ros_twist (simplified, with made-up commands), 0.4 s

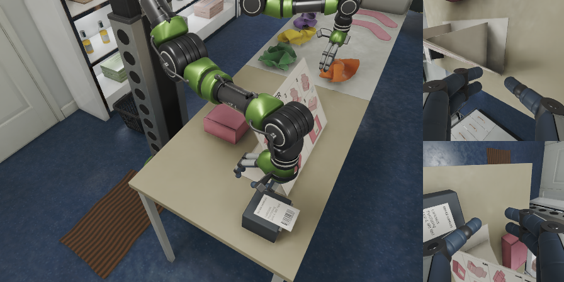R 584 -401 989, -58 0 -81, -81 -1 58, 32, tips 0 -25 146, 12 24 147, -12 24 147. L 580 261 948, -3 -62 -79, 3 79 -62, 30, tips 0 24 146, 12 -23 147, -12 -23 147. Base. Camera 766 -800 1597, -40 55 -73, 84 55 -5

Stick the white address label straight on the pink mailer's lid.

right_twist: {linear: {x: 0.000, y: 0.001, z: 0.000}, angular: {x: 0.00, y: 0.00, z: 0.00}}
right_gripper: {position: 0.032}
right_thumb: {thumb_x: 0.000, thumb_y: 0.000, thumb_z: 0.000}
right_index: {index_x: 0.000, index_y: 0.000, index_z: 0.000}
right_middle: {middle_x: 0.000, middle_y: 0.000, middle_z: 0.000}
left_twist: {linear: {x: 0.000, y: 0.001, z: 0.000}, angular: {x: 0.00, y: 0.00, z: 0.00}}
left_gripper: {position: 0.029}
left_thumb: {thumb_x: 0.000, thumb_y: 0.000, thumb_z: 0.000}
left_index: {index_x: 0.000, index_y: 0.000, index_z: 0.000}
left_middle: {middle_x: 0.000, middle_y: 0.000, middle_z: 0.000}
cmd_vel: {linear: {x: 0.189, y: 0.003}, angular: {z: -0.015}}
